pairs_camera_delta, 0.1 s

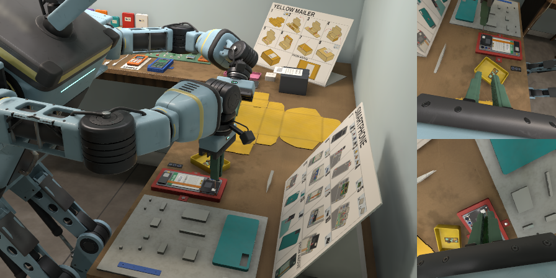R 20 85 1095, -4 88 48, -45 41 -79, 8. L 54 -57 1263, -24 93 -27, -95 -18 25, 20. Base. Camera 676, 4 -88 -48

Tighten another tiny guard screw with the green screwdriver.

R: position x=+0 y=+0 z=+1 rotation rx=+0.6 ry=-22.9 rz=-12.3 grip=-8 | L: position x=+0 y=+0 z=+0 | base forward=+0 left=+0 turn_left=+0.0
